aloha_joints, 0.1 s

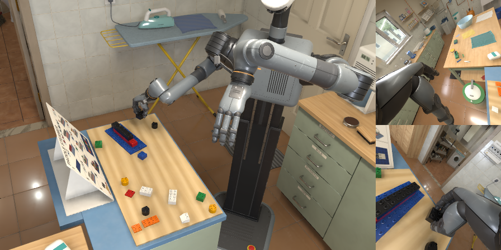R joints -55 15 21 126 -4 -79 94, 99 -572 96, 1 0 -100, -33 -94 -1, 25, tips 16 24 123, 25 66 125, 6 66 125, -13 42 57. L joints 104 40 -62 75 -107 91 -124, 592 -45 538, 0 0 -100, -100 0 0, 96, tips 17 13 122, 29 -106 123, 6 -107 125, -18 -107 121. Torso joints 830. Camera 1415 114 1191, -75 -25 -62, -35 93 5
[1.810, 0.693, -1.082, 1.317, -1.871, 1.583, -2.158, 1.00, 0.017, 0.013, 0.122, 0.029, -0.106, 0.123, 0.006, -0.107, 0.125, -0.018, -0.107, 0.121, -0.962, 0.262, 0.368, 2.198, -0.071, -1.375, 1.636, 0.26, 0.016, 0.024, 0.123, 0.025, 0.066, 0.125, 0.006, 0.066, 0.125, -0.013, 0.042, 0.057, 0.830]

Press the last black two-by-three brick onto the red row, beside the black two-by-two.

[1.808, 0.693, -1.083, 1.319, -1.872, 1.582, -2.156, 1.00, 0.017, 0.013, 0.122, 0.029, -0.106, 0.123, 0.006, -0.107, 0.125, -0.018, -0.107, 0.121, -0.952, 0.233, 0.367, 2.208, -0.089, -1.284, 1.484, 0.11, 0.020, 0.055, 0.113, 0.024, 0.049, 0.120, 0.006, 0.050, 0.119, -0.013, 0.041, 0.058, 0.831]
